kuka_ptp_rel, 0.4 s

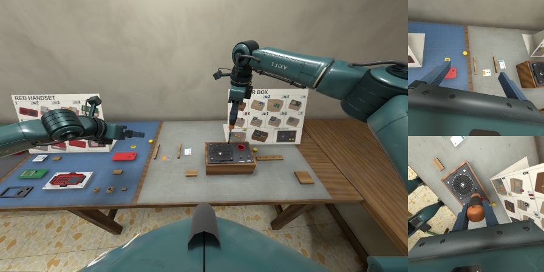R joints 98 21 -93 67 -83 93 -26, 566 -118 267, 1 1 -100, 95 -31 0, 31. L joints 84 77 -93 120 -122 46 42, 508 297 218, 68 -19 -71, -25 -97 3, 110. Torso joints 439. Base. Head 0 43. Camera 111 0 570, 73 0 -68, 0 -100 0

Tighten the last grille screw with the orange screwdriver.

R: PTP_REL {A1 1.51, A2 -0.91, A3 -2.66, A4 -1.38, A5 1.99, A6 -0.66, A7 31.09}
R: GRIP(21.6)
L: PTP_REL {A1 -0.06, A2 0.04, A3 -0.03, A4 0.04, A5 -0.11, A6 -0.08, A7 0.06}
